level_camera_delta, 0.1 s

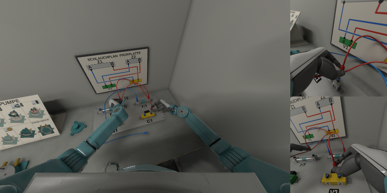R 54 578 391, -80 60 -4, -5 0 100, 2, tips 15 35 124, 16 59 126, 6 45 62. L -194 573 464, 21 60 77, 96 0 -27, 1, tips 15 -35 124, 16 -57 126, 7 -45 62. Base. Head 0 49. Camera 689, 0 75 66, 100 0 0

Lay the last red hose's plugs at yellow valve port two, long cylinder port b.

R500500500500500500498t500509497i502489497m500500500 L500500500500500500499t502482494i503520492m500501501 B500500500 E500500
